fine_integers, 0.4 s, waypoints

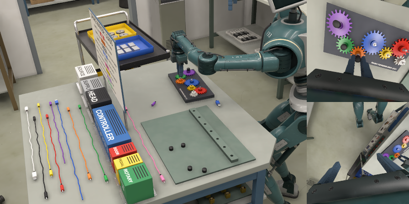R 355 -218 351, 0 0 -100, 0 100 0, 110. L 555 115 75, 0 -1 -100, -65 76 -1, 17. Base. Camera -63 1774 986, 37 -77 -52, -92 -38 -8
35489,-21819,35136,2,31415,7,11000,55508,11516,7464,-10919,29451,-99,1709,0,0,0

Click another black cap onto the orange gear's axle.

35493,-21817,35137,2,31415,5,11000,55460,11583,6018,-10924,29437,-95,21,2,0,0
